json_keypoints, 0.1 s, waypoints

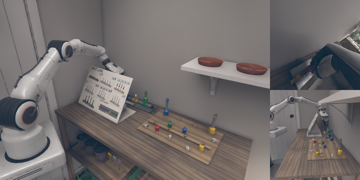R 722 378 112, 0 1 -100, 74 -67 0, 5, tips 20 51 177, 34 77 178, 9 77 177, -14 60 79, -31 60 72. Base. Camera 110 -727 639, 52 74 -41, 82 -57 2
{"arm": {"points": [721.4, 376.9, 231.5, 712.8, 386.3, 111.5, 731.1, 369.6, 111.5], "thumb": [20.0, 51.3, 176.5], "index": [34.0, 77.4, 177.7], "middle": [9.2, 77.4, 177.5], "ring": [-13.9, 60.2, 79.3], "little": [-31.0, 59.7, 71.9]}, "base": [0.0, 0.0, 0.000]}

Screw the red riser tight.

{"arm": {"points": [722.2, 377.3, 231.2, 716.6, 385.5, 111.2, 729.3, 370.1, 111.2], "thumb": [23.0, 66.8, 172.0], "index": [32.6, 72.1, 175.9], "middle": [8.4, 72.3, 175.1], "ring": [-14.2, 60.6, 78.9], "little": [-30.4, 59.6, 71.9]}, "base": [0.3, 0.0, -0.001]}
